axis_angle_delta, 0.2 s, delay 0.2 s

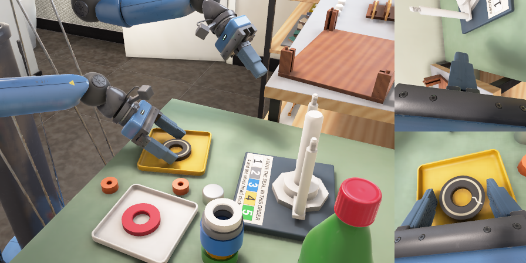R 388 -19 867, 79 9 -60, 11 -99 0, 82. L 554 107 1021, 70 -45 -56, -47 30 -83, 0. Base. Camera 644 -693 1418, -23 78 -58, 96 28 -1

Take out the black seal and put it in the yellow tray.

right position: -0.3 -3.0 3.8; rotation: 0.10 -0.24 -0.97 2.3
left position: 0.1 0.0 0.0
base: 0.0 0.0 0.0
